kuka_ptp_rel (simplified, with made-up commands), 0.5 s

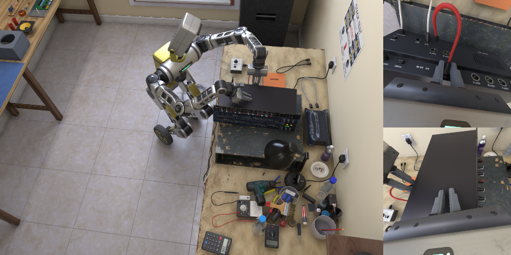R joints 93 9 -45 65 -108 82 -1, 596 29 1068, 48 61 -63, 78 -62 0, 12. L joints 122 26 -97 58 117 -96 -20, 547 154 1033, 16 -23 -96, 82 57 0, 16. Torso joints 226. Base. Camera 1211 -915 2587, -40 33 -85, 71 70 -6

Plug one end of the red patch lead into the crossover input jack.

R: PTP_REL {A1 0.02, A2 -0.05, A3 -0.02, A4 -0.07, A5 -0.01, A6 -0.01, A7 -0.02}
L: PTP_REL {A1 -0.02, A2 -0.43, A3 0.06, A4 -0.66, A5 -0.06, A6 -0.39, A7 -0.17}
L: GRIP(32.5)
SET_base({forward -0.2, left 0.1, turn_left 0.05})
